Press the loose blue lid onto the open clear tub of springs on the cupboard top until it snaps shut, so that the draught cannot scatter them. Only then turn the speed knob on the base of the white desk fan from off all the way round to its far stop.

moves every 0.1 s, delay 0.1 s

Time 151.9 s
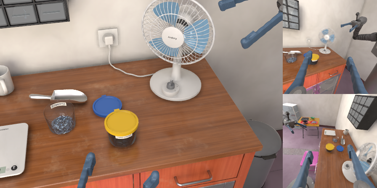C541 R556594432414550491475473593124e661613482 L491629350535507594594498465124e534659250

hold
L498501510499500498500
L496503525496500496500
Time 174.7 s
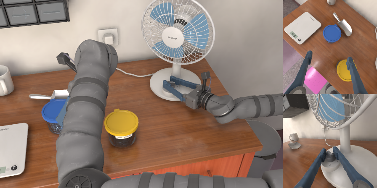C541 R525685491435510575575500566024e651671444 L454657420469590530570500571124e479608318

R502499501500524500500
R502499501500524500500
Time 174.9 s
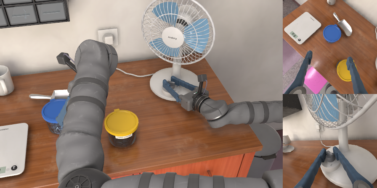C541 R526685491446510583584500555024e644674437 L454657420469590530570500571124e479608318

R502499501500524500500
R503499501500525500500
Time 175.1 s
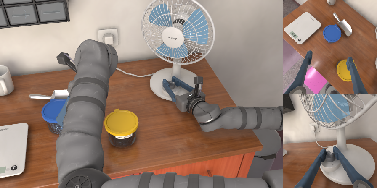C541 R526685492457510590590500543024e637676431 L454657420469590530570500571124e479608318

R503499500500525500500
R503499500500525500500
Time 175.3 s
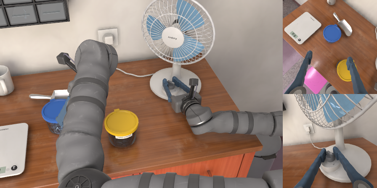C541 R527685492470510595595500530024e629677425 L454657420469590530570500571124e479608318

R502499500499524500500
R502499499499521500500
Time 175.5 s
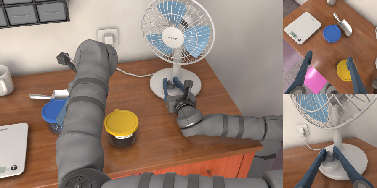C541 R527685492484510598599500516024e621676419 L454657420469590530570500571124e479608318

R501499499499517500500
hold
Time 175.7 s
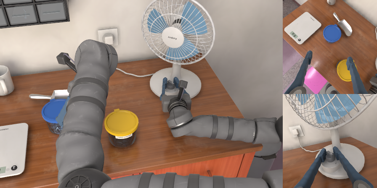C541 R528685492496510599600500504024e612674415 L454657420469590530570500571124e479608318

R500499497
hold
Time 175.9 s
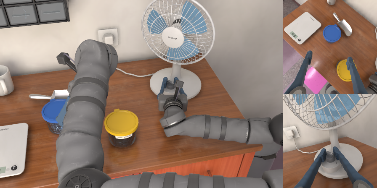C541 R528685493504511599600500496023e607671413 L454657420469590530570500571124e479608318

hold
hold
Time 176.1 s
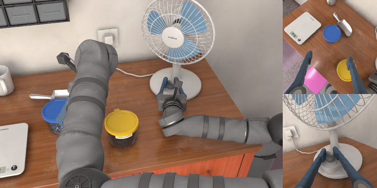C541 R528685493505511599600500495023e607671413 L454657420469590530570500571124e479608318

R500500500500500500500
hold
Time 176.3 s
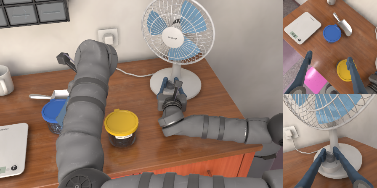C541 R528685493505511599600500495023e607671413 L454657420469590530570500571124e479608318

hold
hold
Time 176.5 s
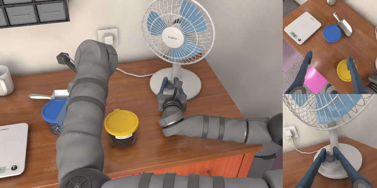C541 R528685493505511599600500495023e607671413 L454657420469590530570500571124e479608318

R500500500500500500525
hold
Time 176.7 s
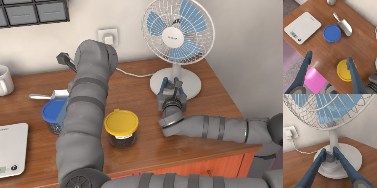C541 R528685493505511599600500495023e607671413 L454657420469590530570500571124e479608318

hold
hold
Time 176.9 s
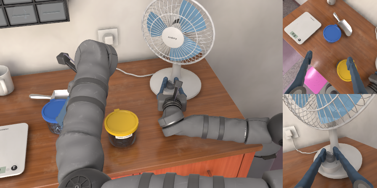C541 R528685493505511599600500495028e607671413 L454657420469590530570500571124e479608318

hold
hold
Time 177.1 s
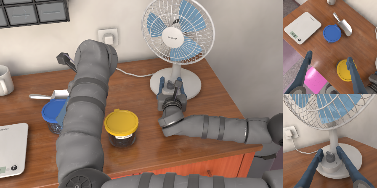C541 R528685493505511599600500495048e607671413 L454657420469590530570500571124e479608318

R500499496
R498493482500498500500
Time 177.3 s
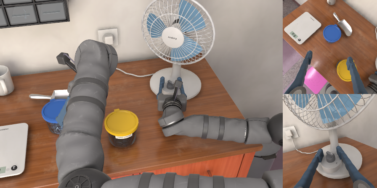C541 R528685493505511599600500495048e607671413 L454657420469590530570500571124e479608318

R500486467500495500500
R510478456500492500500
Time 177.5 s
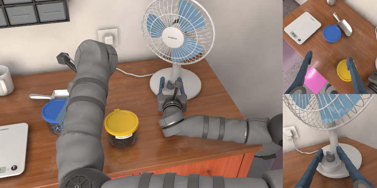C541 R528685491505511599600500495048e607671412 L454657420469590530570500571124e479608318

R524472453500491500540
R537468455501491500540
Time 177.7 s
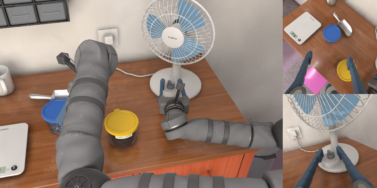C541 R528682484501511599600500499048e611674409 L454657420469590530570500571124e479608318

R543467459501491500540
R542470466501492500540
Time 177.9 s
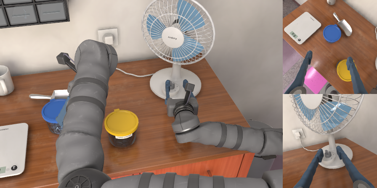C541 R534677477495511599600500505048e619679406 L454657420469590530570500571124e479608318

R535475473501493500540
R523484483501496500537
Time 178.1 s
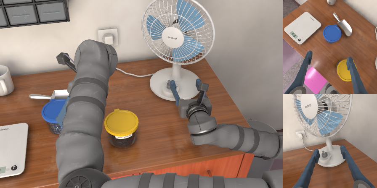C541 R541672471490511599599501510087e629682405 L454657420469590530570500571124e479608318

hold
hold
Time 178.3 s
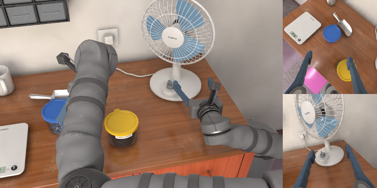C541 R545668467486511598599501514121e635684404 L454657420469590530570500571124e479608318

hold
hold
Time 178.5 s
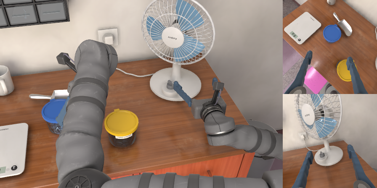C541 R546668466486511598599500514124e636684404 L454657420469590530570500571124e479608318

hold
hold
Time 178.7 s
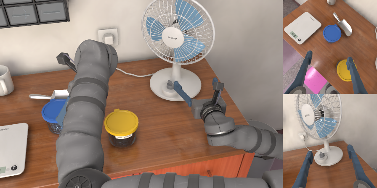C541 R546668467486511598599500514124e636684404 L454657420469590530570500571124e479608318

hold
hold
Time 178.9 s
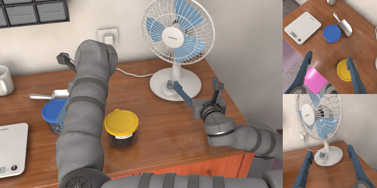C541 R546668467486510598599500514124e636684404 L454657420469590530570500571124e479608318

hold
hold
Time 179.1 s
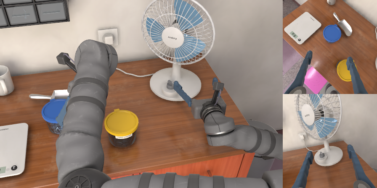C541 R546668467486510599599500514124e635684404 L454657420469590530570500571124e479608318

hold
hold
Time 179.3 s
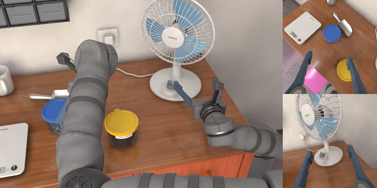C541 R546668467486510599599500514124e635684404 L454657420469590530570500571124e479608318

hold
hold
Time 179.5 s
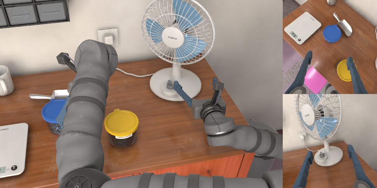C541 R546668467486510599599500514124e635684404 L454657420469590530570500571124e479608318

hold
hold
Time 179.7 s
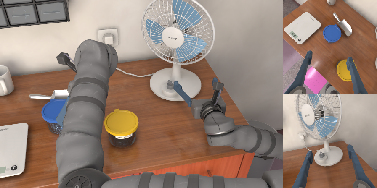C541 R546668467486510599599500514124e635684404 L454657420469590530570500571124e479608318

hold
hold
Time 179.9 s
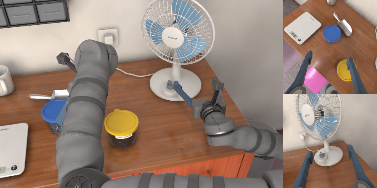C541 R546668467486510599599500514124e635684404 L454657420469590530570500571124e479608318

hold
hold
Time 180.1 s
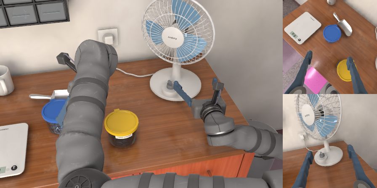C541 R546668467486510599599500514124e635684404 L454657420469590530570500571124e479608318

done
